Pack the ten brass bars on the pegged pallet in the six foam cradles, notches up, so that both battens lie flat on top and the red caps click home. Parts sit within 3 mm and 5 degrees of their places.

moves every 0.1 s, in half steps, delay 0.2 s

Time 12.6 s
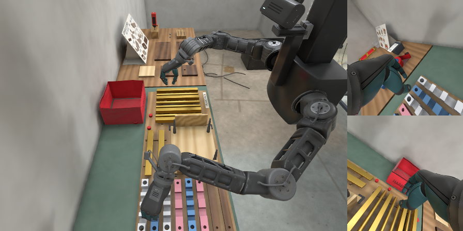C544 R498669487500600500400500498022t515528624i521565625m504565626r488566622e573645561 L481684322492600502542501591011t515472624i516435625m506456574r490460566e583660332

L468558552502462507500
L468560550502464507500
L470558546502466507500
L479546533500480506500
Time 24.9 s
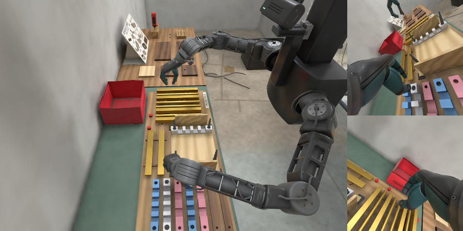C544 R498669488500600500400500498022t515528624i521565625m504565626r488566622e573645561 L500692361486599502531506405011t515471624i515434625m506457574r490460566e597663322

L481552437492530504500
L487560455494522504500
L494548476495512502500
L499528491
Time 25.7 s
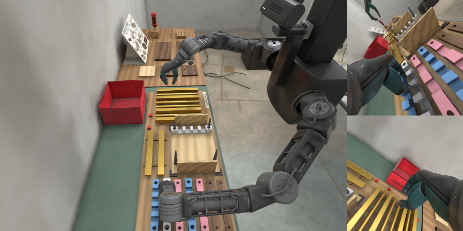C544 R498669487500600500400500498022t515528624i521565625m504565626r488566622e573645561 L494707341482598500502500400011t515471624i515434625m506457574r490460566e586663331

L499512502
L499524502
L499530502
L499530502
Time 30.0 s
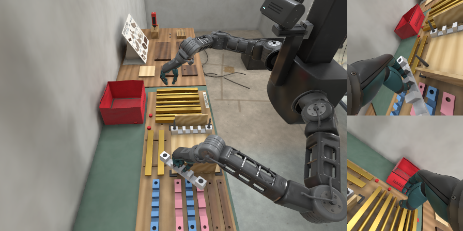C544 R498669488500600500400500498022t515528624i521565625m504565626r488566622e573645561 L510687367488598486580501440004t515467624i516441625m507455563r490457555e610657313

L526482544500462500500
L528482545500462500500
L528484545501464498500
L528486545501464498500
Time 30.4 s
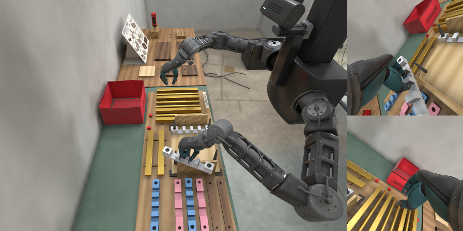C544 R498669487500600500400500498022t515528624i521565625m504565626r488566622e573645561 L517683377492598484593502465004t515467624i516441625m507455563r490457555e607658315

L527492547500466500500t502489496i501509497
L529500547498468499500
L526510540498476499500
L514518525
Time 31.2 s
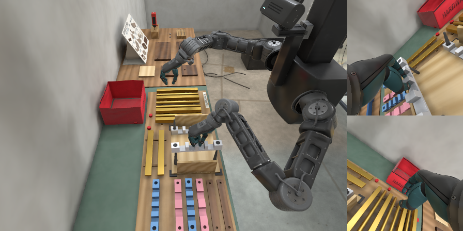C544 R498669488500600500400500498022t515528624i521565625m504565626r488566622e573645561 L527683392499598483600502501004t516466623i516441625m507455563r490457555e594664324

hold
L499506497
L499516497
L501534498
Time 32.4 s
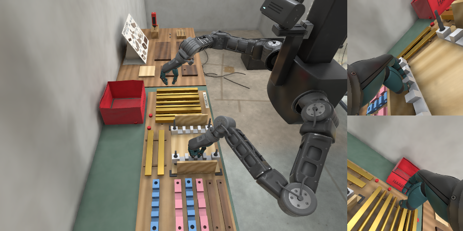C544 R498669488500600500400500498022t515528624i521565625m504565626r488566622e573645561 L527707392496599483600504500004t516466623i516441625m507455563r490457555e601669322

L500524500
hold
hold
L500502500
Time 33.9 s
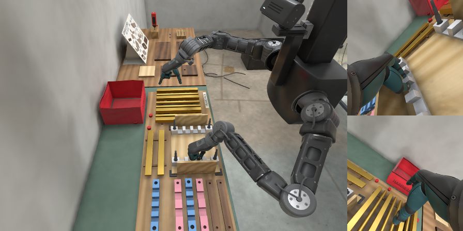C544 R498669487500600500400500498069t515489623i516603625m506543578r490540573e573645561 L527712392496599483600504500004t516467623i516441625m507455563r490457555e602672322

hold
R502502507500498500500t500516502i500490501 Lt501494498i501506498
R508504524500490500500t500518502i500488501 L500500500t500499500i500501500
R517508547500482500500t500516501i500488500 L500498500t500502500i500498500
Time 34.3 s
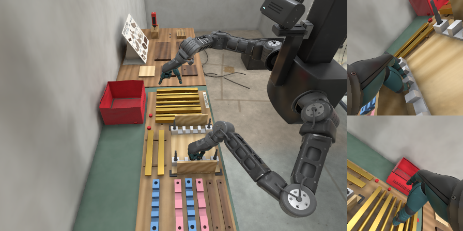C544 R498669488500600500400500498070t515488623i515603625m506543574r490540567e573645561 L527712392496599483600504500004t515467624i516441625m507455563r490457555e602672322

R525512569500474500500t500512500i500491499 L500496500t500504500i500496500
R530514584501468498500t500513500i500490500 L500492500t500504500
R533516589501466498500t500514500i500488500 L500480500
R533516589500464500500t500512500i500487500 L500462500502500501500t500501500i499498500m500502503r500502504
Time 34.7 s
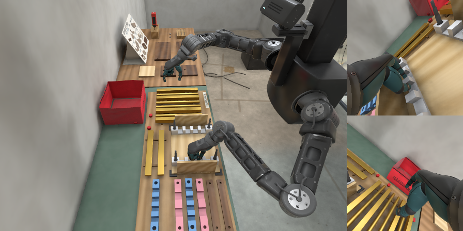C544 R502671499500600500401500483042t515508624i515587625m506543574r490540567e580646569 L527712392496599483600504500008t515470624i516438625m507455563r490457555e602672322

R531516589500464500500t500509500i500488500 L500436494506500500500m500501507r500503506
R531516589500466500500t500500499i500497500r500500499 L503414486511500498500m500500505r500503507
R531516589501466498500t501509498i501489498m500500498r500500498 L505402474514498497500t500501500i500499500m500500504r500501506e512448473
R532518587501466498500t499500500i500499500m500501500r500500499 L510404461516498497500m500500502r500500505e530444464
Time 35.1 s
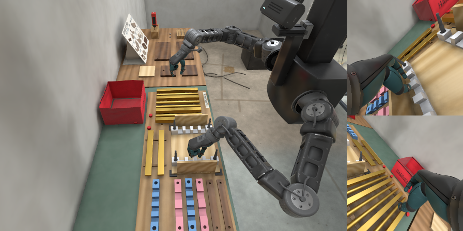C544 R510674518500600500410500457021t515522625i515572625m506543574r490540567e598647582 L527701392496599487600504500010t515471624i515435625m507457567r490459560e602669321

R530522580503468499500t500510499i501489498m500500499r500500499 L513414449518500498500
R524524567502476501500t499498501i499501501m500500501r500500501 L514434452514500497500m500500502
R514520542500488500500t500505499i500494499r500500501 L509466465m500500502
R506514519t500497501i499504501 L503490482
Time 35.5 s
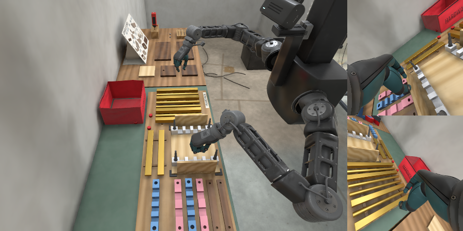C544 R516678536500600501422500437013t515527624i516566624m506544573r490540565e612645589 L529682383498600498600502501012t515472624i515434625m507457570r490460566e608658314

L500500494m499500502
Lm499500502
R500500500
Lm500499502
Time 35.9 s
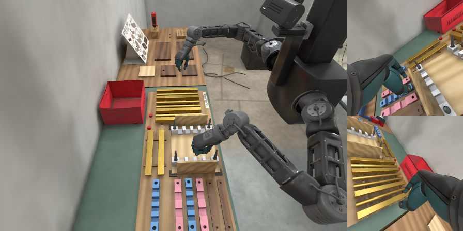C544 R518681540500600501424500435015t515525624i515568625m506543574r490540566e617644590 L530679380499600500600501502012t515472624i515434625m506457572r490460566e613654312

B499500503
B496500515
B492500532
B488500548
B486501558
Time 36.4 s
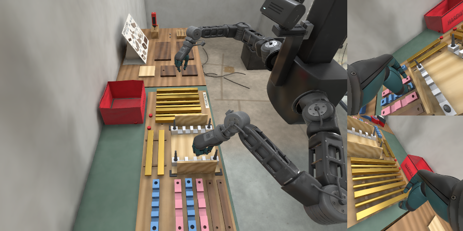C544 R517680539500600501425500434016t515525625i515568625m506543574r490540566e615644590 L531679379499600500600501502012t515472624i515434625m506456574r490460566e616654311

B486501560
B487501554
B490502541
B495502523
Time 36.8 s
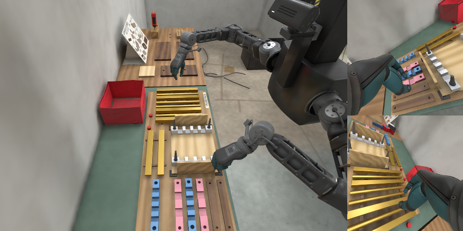C544 R510681515500600501437500422016t515525625i515568625m506543574r490540566e598644583 L551679360499600499598501519012t515472624i515434625m506456574r490460566e644654308

hold
hold
hold
hold
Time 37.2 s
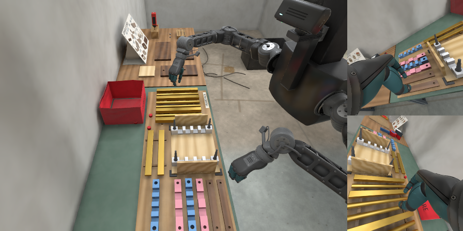C544 R508681503500600501443501418016t515525625i515568625m506543574r490540566e590644577 L562679351499600499596501527012t515472624i515434625m506456574r490460566e659654307

hold
hold
hold
R500512517501490503500
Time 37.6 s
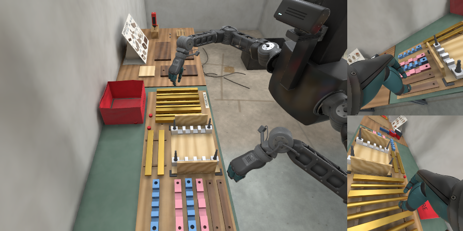C544 R508681504500600501443500418016t515525625i515568625m506543574r490540566e591644578 L561679352499600499596501527012t515472624i515434625m506456574r490460566e658654307

R502528535500480506500
R504540551499474508500
R505546562498468510500
R503550565500464511500
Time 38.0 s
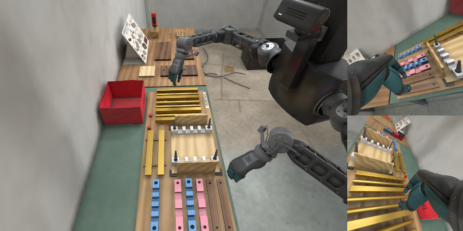C544 R508683507497600501449499414016t515525625i515568625m506543574r490540566e593644579 L561679352499600499596501527012t515472624i515434625m506456574r490460566e658654307

R502552563500464511500
R502552563500466511500
R504552563500466511500
R503552561500466511500
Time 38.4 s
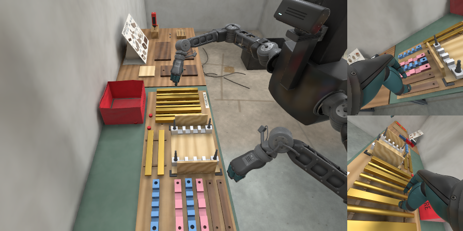C544 R509692519490600499470496405016t515525625i515568625m506543574r490540566e598643581 L561679352499600499596501527012t515472624i515434625m506456574r490460566e658654307

R502552552501470509500
R502542535502480505500
R502524518
R500510506
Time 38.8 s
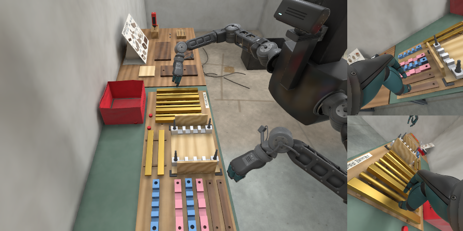C544 R509705533483598495497494400016t515525625i515568625m506543574r490540566e599644582 L561679352499600499596501527012t515472624i515434625m506456574r490460566e658654307

R499504502
hold
hold
R501510498
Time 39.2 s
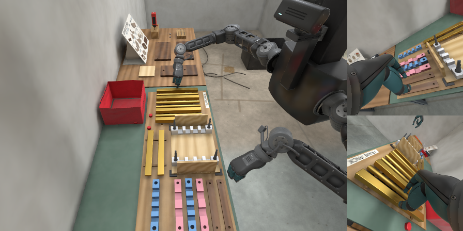C544 R510708536482598495500495400016t515525625i515568625m506543574r490540566e599644582 L561679352499600499596501527012t515472624i515434625m506456574r490460566e658654307

R501522498
R501530498498500499500
R501530498
R501526498
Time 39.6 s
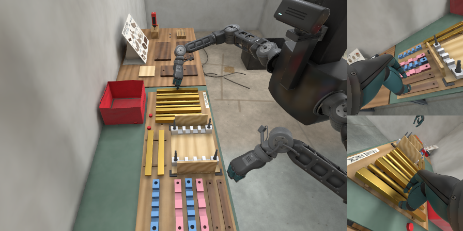C544 R510711535482598495500495400016t515525625i515568625m506543574r490540566e599645581 L561679352499600499596501527012t515472624i515434625m506456574r490460566e658654307

R500520500
hold
hold
R500500500
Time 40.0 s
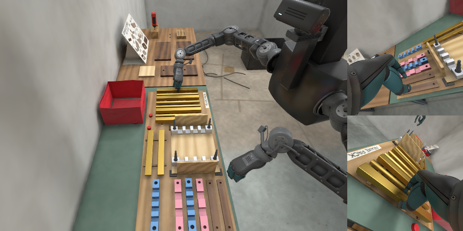C544 R510717535482598495500495400016t515525625i515568625m506543574r490540566e598646581 L561679352499600499596501527012t515472624i515434625m506456574r490460566e658654307

hold
Rt500506500i500495500
hold
Rt500506500i500495500
Rt500502500i500499500
Rt500506498i500495498m500500499r500500499
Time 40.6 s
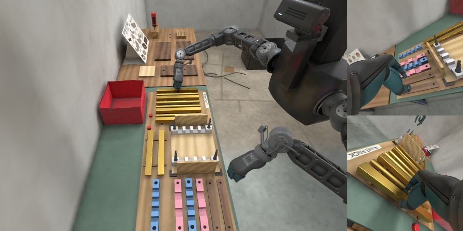C544 R510717535482598495500495400012t515528625i515566626m506543574r490540566e598646581 L561679352499600499596501527012t515472624i515434625m506456574r490460566e658654307

Rt500510497i501490497m500500497r500500497
Rt501513496i502488496
Ri502489497m500500497r500500497
Rm500500497r500500497
Rm500500497
Rm500500497r500500497
R500496500
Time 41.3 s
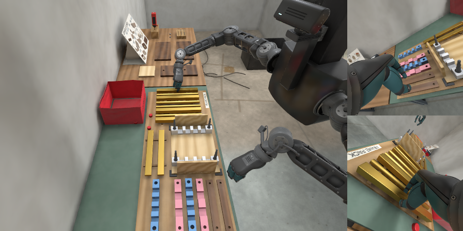C544 R510717535482598495500495400010t515529624i516564625m507544570r490540562e598646581 L561679352499600499596501527012t515472624i515434625m506456574r490460566e658654307

R500484500m500500497r500501497
R498466499
R498438495500508500500
R501414485500516500500m500500497r500501498
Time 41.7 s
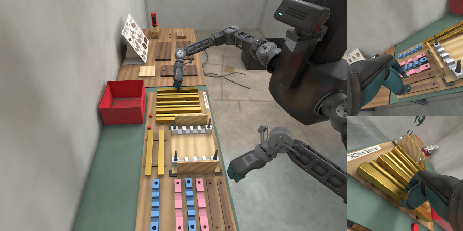C544 R510715535482598495500495400010t515529624i516564625m507544566r490541558e598646581 L561679352499600499596501527012t515472624i515434625m506456574r490460566e658654307

R503410465500526500500
R502420443500534500500
R501440419500536500500m500501499r500501499
R501458406500538500500
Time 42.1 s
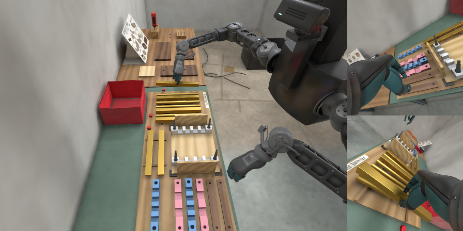C544 R510700531482598497489495401010t515529624i516564625m507544564r490542556e602641583 L561679352499600499596501527012t515472624i515434625m506456574r490460566e658654307

R502476398498538499500
R503486396497538501500
R503492396500538500500
R503490396500538500500e445530471
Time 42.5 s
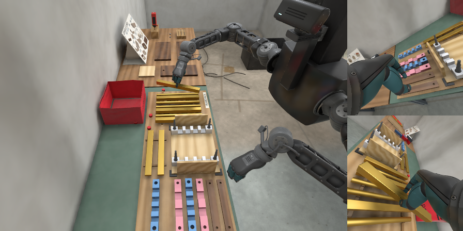C544 R510691513482598503462496408010t515529624i516564625m507545563r490543555e600642582 L561679352499600499596501527012t515472624i515434625m506456574r490460566e658654307

R502490394498538499500e434526460
R501490396499538502500e427532449
R501490396499538502500e420538434
R503492396500538500500e418536422
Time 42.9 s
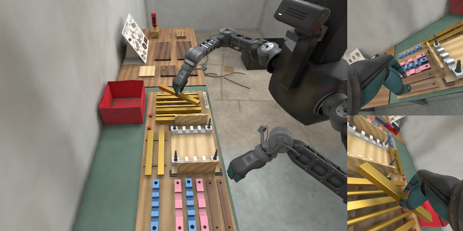C544 R510689487484598508435496424010t515529624i516564625m507545563r490543555e588648576 L561679352499600499596501527012t515472624i515434625m506456574r490460566e658654307

R501492396500538500500
R501490396500538500500
R503492396500538500500
R503490396499538502500
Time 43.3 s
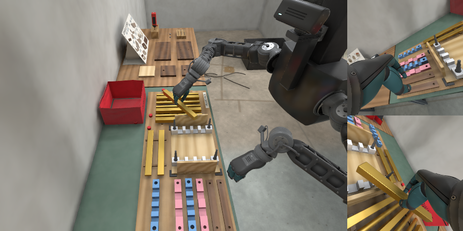C544 R510687465487598513416496445010t515529624i516564625m507545563r490543555e571655559 L561679352499600499596501527012t515472624i515434625m506456574r490460566e658654307

R503492396499536502500
R501492396500536500500e458500369
R501496396502538501500e468492364
R502500398501536503500e481490369
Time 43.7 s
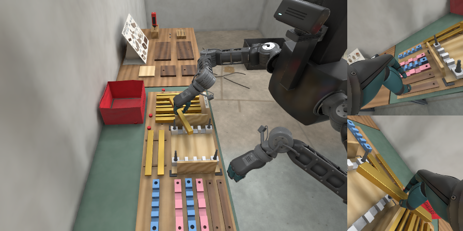C544 R511686443491598516405496471010t515529624i516564625m507545563r490543555e556660533 L561679352499600499596501527012t515472624i515434625m506456574r490460566e658654307

R503514407500530500500
R502526420500524500500
R501526451499514502500
R501520481
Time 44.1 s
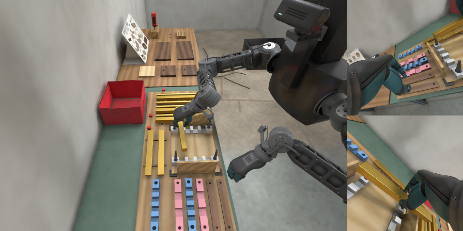C544 R511688422495598518400496496010t515529624i516564625m507545563r490543555e552658505 L561679352499600499596501527012t515472624i515434625m506456574r490460566e658654307

R498510499500500500500
hold
hold
hold
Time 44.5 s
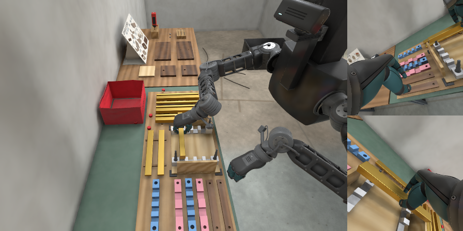C544 R511692417495598519400495500010t515529624i516564625m507545563r490543555e553660497 L561679352499600499596501527012t515472624i515434625m506456574r490460566e658654307

R500506500
R500514500
R500528500
R500540500
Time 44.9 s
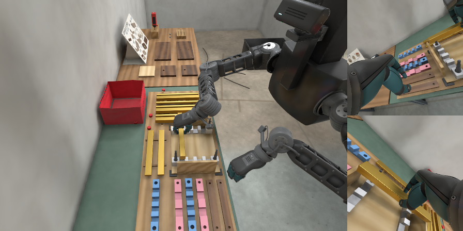C544 R511693417495598519400495500010t515529624i516564625m507545563r490543555e553660497 L561679352499600499596501527012t515472624i515434625m506456574r490460566e658654307

R502550501
R500550500
R500536500
R500518500e500502500
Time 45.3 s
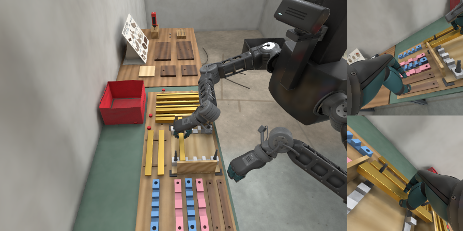C544 R511700417495598519400495500010t515529624i516564625m507545563r490543555e554664498 L561679352499600499596501527012t515472624i515434625m506456574r490460566e658654307

R498506499
R498500499
hold
hold
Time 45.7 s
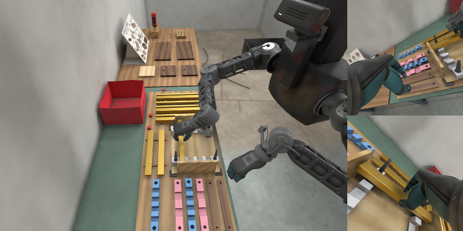C544 R511706417495598519400495500010t515529624i516564625m507545563r490543555e554666498 L561679352499600499596501527012t515472624i515434625m506456574r490460566e658654307

R501510498
R501522498
R502526501
R500522500502500501500
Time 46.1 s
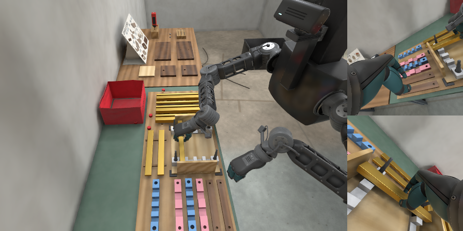C544 R511708417495598519400495500010t515529624i516564625m507545563r490543555e554666498 L561679352499600499596501527012t515472624i515434625m506456574r490460566e658654307

R500520500
R500516500
R500508500
R497502501
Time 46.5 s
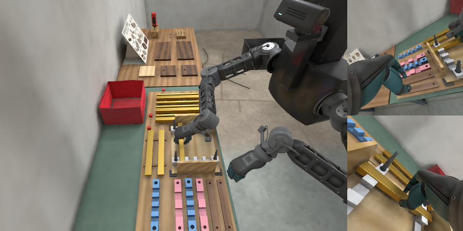C544 R512713417495598520400495500010t515529624i516564625m507545563r490543555e555669498 L561679352499600499596501527012t515472624i515434625m506456574r490460566e658654307

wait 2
Rt501508498i501492498
R500500500t500503499i500497499
R500498500t500499500i500501500
R500494500t500497500i500503500
R500482500i500503500
R499468502501498498500
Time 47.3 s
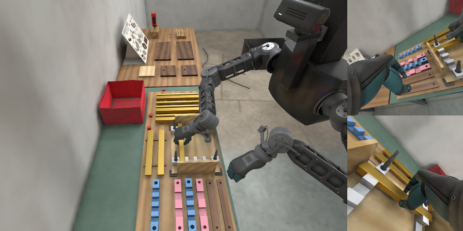C544 R511713417495598520400495500012t515528624i515565625m507545563r490543555e556669498 L561679352499600499596501527012t515472624i515434625m506456574r490460566e658654307

R499442502501494498500t500498500m500499503r500499503e490472505
R500420504500490500500t500499500m500499507r500499505e486462514
R501412515500480500500m500498507r500499506e485462533
R500420530500468500500m500499507r500499505e487466557
